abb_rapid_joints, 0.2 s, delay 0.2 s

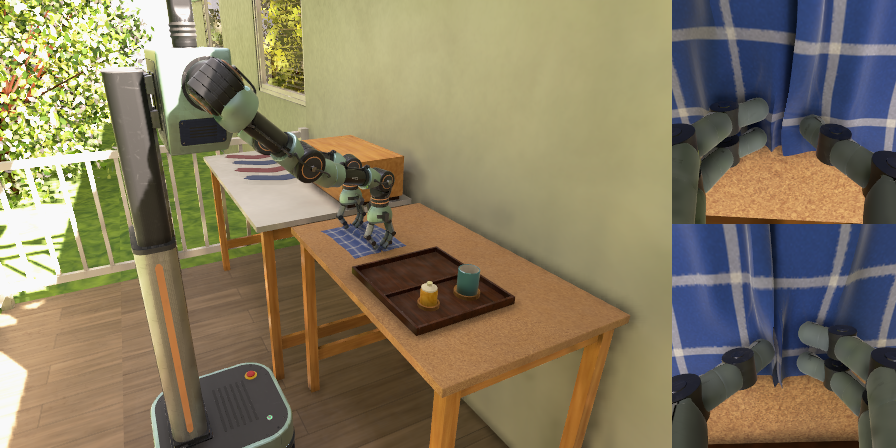R joints 41 -13 33 -10 -74 12, 591 -101 16, 1 0 -100, 100 0 1, 15, tips 0 -15 144, 12 18 146, -12 16 146. L joints 40 -13 34 -10 -75 11, 589 103 16, 0 0 -100, -100 0 0, 22, tips 0 20 145, 12 -19 146, -12 -20 146. Torso joints 830. Base. Camera -135 -1265 677, 40 83 -39, 90 -44 -2
T_ROB_R: MoveAbsJ [41.1,-13.2,32.6,-10.5,-74.2,11.6], vmax, fine, tool0;
T_ROB_R: g_MoveTo 15.4;
T_ROB_R: Set_thumb [0.0,-15.2,143.7];
T_ROB_R: Set_index [11.5,18.0,145.9];
T_ROB_R: Set_middle [-11.5,16.5,145.6];
T_ROB_L: MoveAbsJ [40.5,-13.1,33.8,-10.5,-75.0,11.3], vmax, fine, tool0;
T_ROB_L: g_MoveTo 21.7;
T_ROB_L: Set_thumb [0.0,19.6,144.6];
T_ROB_L: Set_index [11.5,-18.7,145.7];
T_ROB_L: Set_middle [-11.5,-19.6,145.6];
Set_torso [829.8];
Set_base [0.0,0.0,0.0];

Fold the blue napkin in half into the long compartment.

T_ROB_R: MoveAbsJ [39.0,-13.4,35.6,-11.0,-74.7,11.4], vmax, fine, tool0;
T_ROB_R: g_MoveTo 10.5;
T_ROB_R: Set_thumb [0.0,-14.6,143.7];
T_ROB_R: Set_index [11.5,13.0,145.3];
T_ROB_R: Set_middle [-11.5,13.8,145.5];
T_ROB_L: MoveAbsJ [38.5,-13.1,36.4,-10.9,-74.7,11.0], vmax, fine, tool0;
T_ROB_L: g_MoveTo 37.8;
T_ROB_L: Set_thumb [0.0,28.8,145.6];
T_ROB_L: Set_index [11.5,-26.7,146.6];
T_ROB_L: Set_middle [-11.5,-26.2,146.7];
Set_base [0.0,-0.1,0.0];
